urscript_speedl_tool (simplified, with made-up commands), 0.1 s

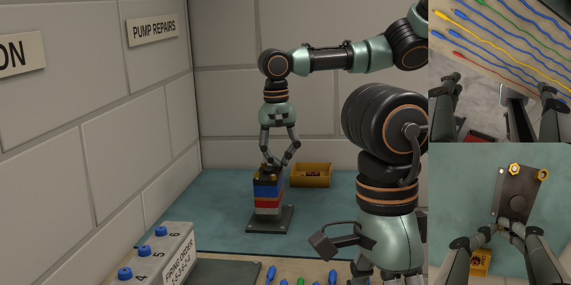R 129 381 1199, 0 100 0, -100 0 1, 0, tips 0 -12 145, 12 6 146, -12 6 146. L 159 358 487, 0 100 0, -18 0 98, 126, tips 0 75 145, 12 -74 147, -12 -74 147. Base. Camera 521, -2 26 97, 100 8 0

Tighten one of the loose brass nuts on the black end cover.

right: speedl(in_tool([0.003, -0.002, 0.000, 0.01, 0.02, 2.12]), a=5)
right: rq_move(255)
right: set_thumb([0.000, 0.000, 0.000])
right: set_index([0.000, 0.000, 0.000])
right: set_middle([0.000, 0.000, 0.000])
left: speedl(in_tool([0.000, 0.000, 0.000, 0.00, 0.00, 0.00]), a=5)
left: rq_move(0)
left: set_thumb([0.000, 0.000, 0.000])
left: set_index([0.000, 0.000, 0.000])
left: set_middle([0.000, 0.000, 0.000])
set_base([0.000, 0.000, 0.00])
